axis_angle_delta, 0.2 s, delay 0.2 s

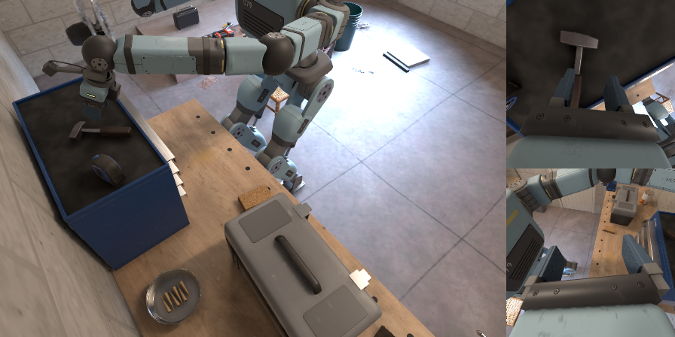R 448 -36 559, -18 92 -35, 95 26 19, 94. L 848 215 385, 33 -28 -90, -65 -76 0, 49. Camera 902 957 924, -37 -48 -79, -79 61 0

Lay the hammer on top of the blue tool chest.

right position: 0.0 0.1 0.0
left position: -7.8 0.7 3.4; rotation: -0.37 0.89 -0.27 0.2
